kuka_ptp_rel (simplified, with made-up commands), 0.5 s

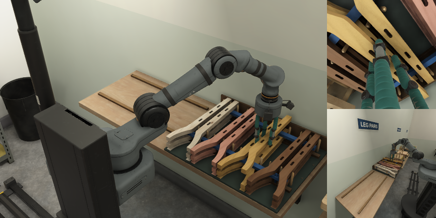R joints 2 26 56 69 -18 66 133, 627 -225 116, -1 1 -100, -1 100 1, 44. Torso joints 784. Base. Camera -533 -810 1159, 58 58 -57, 68 -73 -5

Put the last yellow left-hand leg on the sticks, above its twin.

PTP_REL {A1 -0.57, A2 0.84, A3 4.42, A4 -0.06, A5 1.70, A6 -5.29, A7 0.86}
GRIP(32.0)
